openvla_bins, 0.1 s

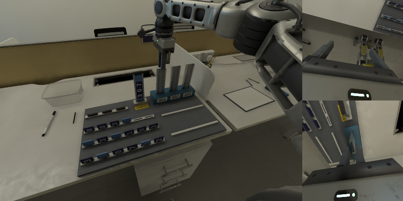R 48 -156 543, 0 74 67, -30 -64 71, 18. L -379 86 139, 0 74 67, 95 -21 23, 110. Base. Head -18 42. Camera 460, 0 -74 -67

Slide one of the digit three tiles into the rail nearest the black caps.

126 130 119 128 128 128 41 128 128 128 128 128 128 255 128 128 128 128 128
